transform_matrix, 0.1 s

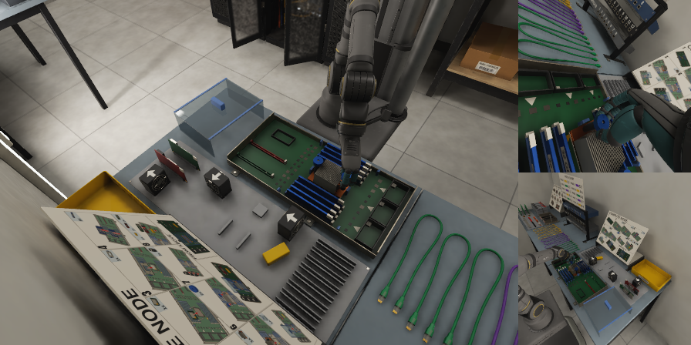R 386 193 73, -1 0 -100, 87 49 -1, 15, tips 4 26 103, 20 53 106, 4 54 106. Base. Camera 822 309 684, -42 -40 -81, -63 77 -5
matrix: -0.491 0.871 -0.009 0.386 0.871 0.491 -0.003 0.193 0.002 -0.009 -1.000 0.073; gripper: 0.015; thumb: 0.004 0.026 0.103; index: 0.020 0.053 0.106; middle: 0.004 0.054 0.106
base: 0.000 0.000 0.000

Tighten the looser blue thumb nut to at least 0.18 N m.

matrix: -0.112 0.994 -0.001 0.387 0.994 0.112 0.003 0.192 0.003 -0.001 -1.000 0.072; gripper: 0.000; thumb: 0.017 0.032 0.103; index: 0.018 0.045 0.104; middle: 0.004 0.049 0.104
base: 0.000 0.000 -0.001
